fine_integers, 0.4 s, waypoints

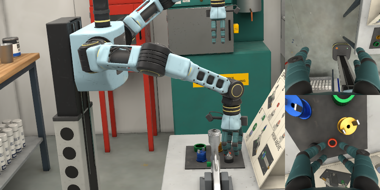R 545 -239 29, 0 0 -100, 21 98 0, 30, tips 19 -23 131, 19 23 131, -19 23 131, -19 -23 131. L 496 223 344, 0 0 -100, 0 -100 0, 112, tips 19 66 131, 19 -66 131, -19 -66 131, -19 66 131. Base. Camera 552 -1808 693, -19 94 -28, 98 17 -7
54498,-23851,2916,3317,31205,58,2994,1858,-2290,13108,1857,2324,13114,-1857,2291,13091,-1857,-2290,13092,49592,22349,34370,31409,2,-31,11170,1857,6610,13104,1857,-6608,13104,-1857,-6608,13104,-1857,6614,13101,0,0,0

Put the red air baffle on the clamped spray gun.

54463,-23842,2079,3318,31205,59,2961,1859,-2273,13076,1857,2333,13108,-1857,2271,13070,-1857,-2273,13071,49589,22363,34369,31409,2,-13,11170,1857,6610,13104,1857,-6608,13104,-1857,-6608,13104,-1857,6614,13101,6,-23,6
